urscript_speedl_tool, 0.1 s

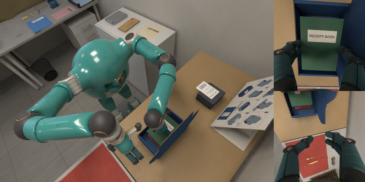R -96 591 107, 21 97 -15, 58 -25 -78, 31, tips 0 -25 146, 12 23 147, -12 24 147. L 29 771 256, 18 97 16, 67 0 -75, 99, tips 0 61 146, 12 -55 147, -12 -56 147. Base. Camera 1678, -12 83 54, 99 14 0

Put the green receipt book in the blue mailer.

speedl(in_tool([0.000, 0.000, 0.000, 0.00, 0.00, 0.00]), a=5) # right
rq_move(192) # right
set_thumb([0.000, 0.000, 0.000]) # right
set_index([0.000, 0.000, 0.000]) # right
set_middle([0.000, 0.000, 0.000]) # right
speedl(in_tool([-0.044, 0.006, 0.201, 0.00, 0.00, 0.00]), a=5) # left
rq_move(84) # left
set_thumb([0.000, 0.000, 0.000]) # left
set_index([0.000, 0.000, 0.000]) # left
set_middle([0.000, 0.000, 0.000]) # left
set_base([0.000, 0.000, 0.00])
